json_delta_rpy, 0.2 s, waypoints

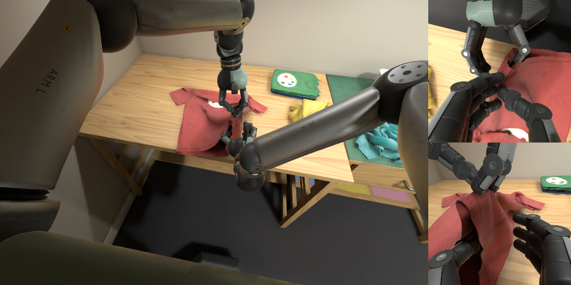R 588 6 92, 94 20 -28, 21 -98 0, 39, tips 0 -29 144, 23 28 147, 0 28 146, -23 28 146. L 612 26 166, -17 -17 -97, -13 98 -15, 0, tips 0 5 143, 23 -2 144, 0 -11 148, -23 -2 144. Base. Head 10 52. Camera 130 13 600, 60 11 -79, 17 -99 0

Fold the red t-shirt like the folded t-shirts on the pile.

{"right": {"position": {"x": -0.9, "y": 1.9, "z": 0.9}, "grip": 0.30, "thumb": {"thumb_x": 0.0, "thumb_y": 1.0, "thumb_z": 0.0}, "index": {"index_x": 0.0, "index_y": -0.8, "index_z": -0.3}, "middle": {"middle_x": 0.0, "middle_y": 0.3, "middle_z": 0.2}, "ring": {"ring_x": 0.0, "ring_y": -0.6, "ring_z": 0.0}}, "left": {"position": {"x": 0.0, "y": 0.1, "z": 0.0}, "thumb": {"thumb_x": 0.0, "thumb_y": -6.3, "thumb_z": -3.3}, "index": {"index_x": 0.0, "index_y": 0.1, "index_z": 0.0}, "middle": {"middle_x": 0.0, "middle_y": 9.3, "middle_z": -3.6}, "ring": {"ring_x": 0.0, "ring_y": -0.3, "ring_z": -0.1}}}
